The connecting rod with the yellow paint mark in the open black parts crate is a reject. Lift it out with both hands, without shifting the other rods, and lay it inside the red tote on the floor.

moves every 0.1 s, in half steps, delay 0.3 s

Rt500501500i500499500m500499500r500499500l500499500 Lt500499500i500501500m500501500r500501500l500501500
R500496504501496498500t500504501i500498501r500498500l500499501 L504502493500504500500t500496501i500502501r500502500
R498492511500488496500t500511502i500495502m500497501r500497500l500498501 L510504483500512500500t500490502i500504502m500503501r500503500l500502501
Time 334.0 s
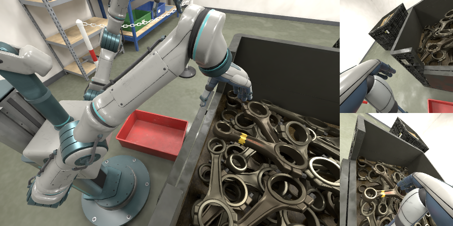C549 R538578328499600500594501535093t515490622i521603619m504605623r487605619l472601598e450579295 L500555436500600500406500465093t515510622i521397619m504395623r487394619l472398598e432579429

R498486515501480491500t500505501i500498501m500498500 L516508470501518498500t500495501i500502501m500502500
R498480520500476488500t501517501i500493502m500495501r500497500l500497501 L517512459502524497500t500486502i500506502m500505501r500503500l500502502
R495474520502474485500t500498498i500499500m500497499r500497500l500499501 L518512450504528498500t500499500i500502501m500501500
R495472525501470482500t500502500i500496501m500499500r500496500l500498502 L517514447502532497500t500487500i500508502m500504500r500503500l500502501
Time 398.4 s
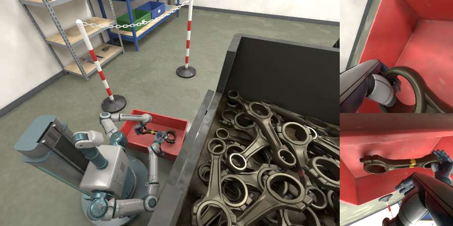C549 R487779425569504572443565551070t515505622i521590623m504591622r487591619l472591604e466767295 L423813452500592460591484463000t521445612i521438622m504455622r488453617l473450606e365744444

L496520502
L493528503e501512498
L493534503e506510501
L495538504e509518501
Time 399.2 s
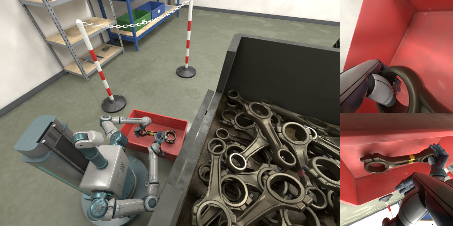C549 R487779425569504572443565551070t515505622i521590623m504591622r487591619l472591604e466767295 L420825452500592460592484463000t521445612i521438622m504454622r488453617l473450606e364751441

L504508505e511498509
L504502505e511498509
L504496505e511496509
L505498503e511498509
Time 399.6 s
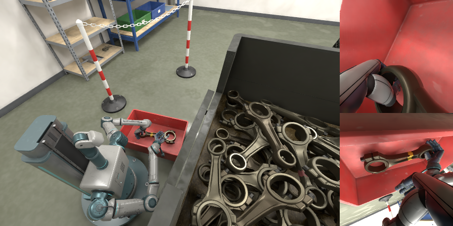C549 R487779425569504572443565551070t515505622i521590623m504591622r487591619l472591604e466767295 L420832452500592460592484463000t521444612i522437622m504454622r488453617l473450606e365754441

Le511498509
hold
hold
L503504502t500488493i499518495m501511494l500499500
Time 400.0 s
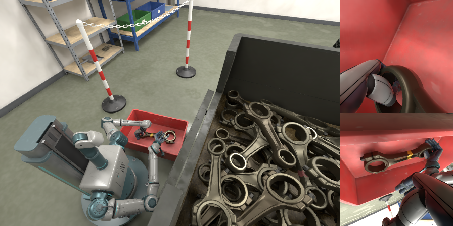C549 R487779425569504572443565551070t515505622i521590623m504591622r487591619l472591604e466767295 L420834453500592460592484463000t520445612i521438621m504454622r488453617l473450606e366755441

Lt498497499i500512497m500503497r500495501l499495501
L502502501t496513506i501505500m500490500r499488502l499490502
L499502502t495522509i501499501m499483501r499484502l499483502
L499500502t495522508i501496502m500483502r500488501l500489501
Lt495517504i501494501m500488501r500491501l501494500
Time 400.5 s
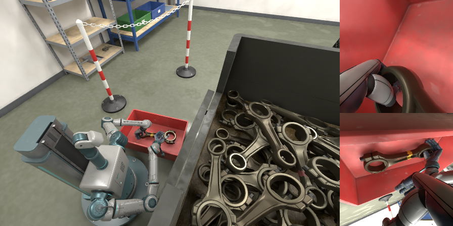C549 R487779425569504572443565551070t515505622i521590623m504591622r487591619l472591604e466767295 L420834453500592461591485463000t520447614i520438622m504453622r488451617l472448607e366755441

L496502502t495510501i502494501r500495500l501497500
L493502503t498506500i502494501m500496500r500495500l500495500
L492502502t500502499i502492500m500497500r500496500l500494500
Lt501500499i502490500m500496500r500496500l500495500
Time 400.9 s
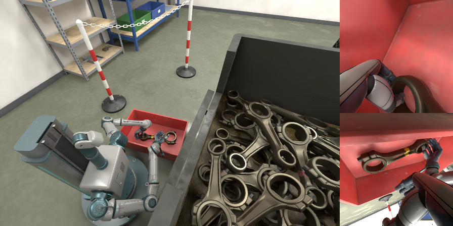C549 R487779425569504572444565551070t515505622i521590623m504591622r487591619l472591604e466767295 L420834453500592461591484463019t516470622i520436623m504436623r488436619l472435608e366755441

L492502502t501502500i501486500m500495500r500495500l500495500
L492502502t501503500i501485499
L492502502t500505500i501483498m500495500r500495500l500495499
Li501486497
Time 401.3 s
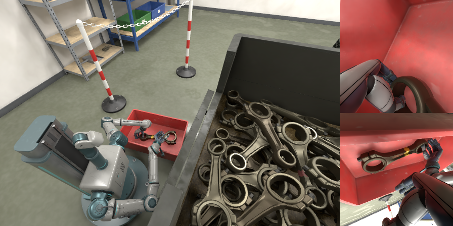C549 R487779425569504572443565551070t515505622i521590623m504591622r487591619l472591604e466767295 L420834453499592461591485462028t514475622i522433623m504431623r487430619l473428608e366755441

Lt500502500i500490498
L495502501i500495499
L495492501i500499500
L496480502i500501501
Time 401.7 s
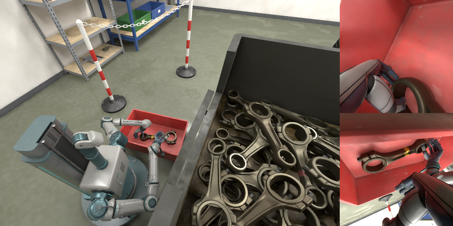C549 R487779425569504572443565551070t515505622i521590623m504591622r487591619l472591604e466767295 L419833454499592461591485462043t515480622i522419621m504425623r487425619l473423607e365755441

L499464506i499507502
L500450507i499508502
L502436508
L505424508
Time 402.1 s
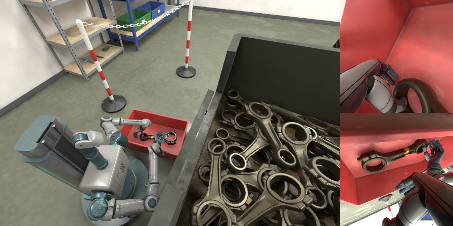C549 R487779425569504572443565551070t515505622i521590623m504591622r487591619l472591604e466767295 L418830454499592461591485462044t515480622i522417621m504425623r487424619l473422607e365753441

L509414508
L512408507
L515406506
L516404505
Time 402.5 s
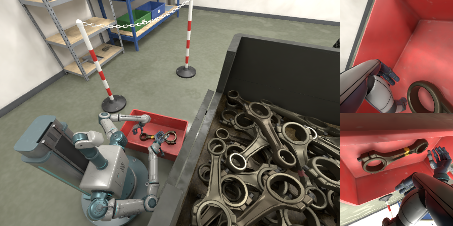C549 R487779425569503572444565551070t515505622i521590623m504591622r487591619l472591604e466767295 L419815456499592462591485462040t515480622i521425623m504425623r487424619l473422607e364743443

L516406505
L516406505
L514418504
L511430504
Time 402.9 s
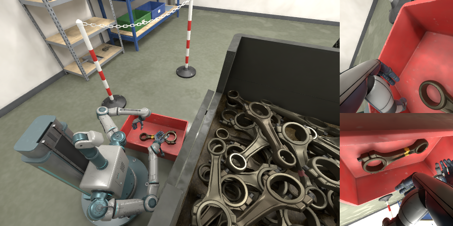C549 R487779425569503572444565551070t515505622i521590623m504591622r487591619l472591604e466767295 L423795457499592462591485462040t515480622i521425623m504425623r487424619l473422607e365729445

L509446505
L507460504
L503478502
hold
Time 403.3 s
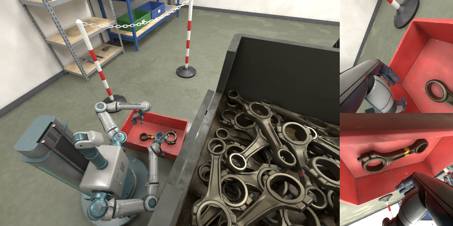C549 R487779425569503572444565551070t515505622i521590623m504591622r487591619l472591604e466767295 L425779458498592462591486462040t515480622i521425623m504425623r487424619l473422607e368715444

L500500500
hold
hold
hold
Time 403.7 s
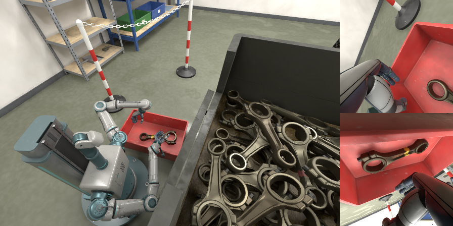C549 R487779425569504572443565551070t515505622i521590623m504591622r487591619l472591604e466767295 L426774458498592462591486462040t515480622i521425623m504425623r487424619l473422607e369711443

hold
hold
hold
hold
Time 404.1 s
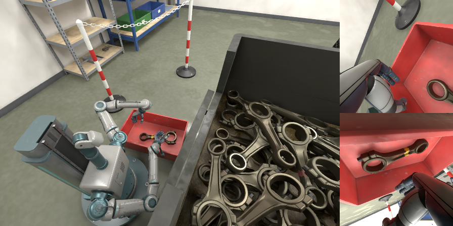C549 R487779425569504572443565551070t515505622i521590623m504591622r487591619l472591604e466767295 L426774458498592462591486462040t515480622i521425623m504425623r487424619l473422607e369711443

hold
hold
hold
hold
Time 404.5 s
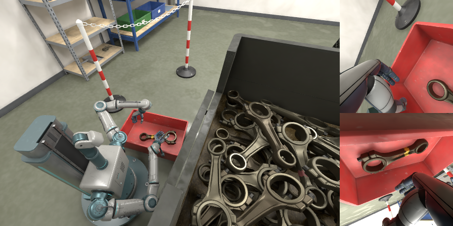C549 R487779425569504572443565551070t515505622i521590623m504591622r487591619l472591604e466767295 L426774458498592462591486462040t515480622i521425623m504425623r487424619l473422607e369711443

done
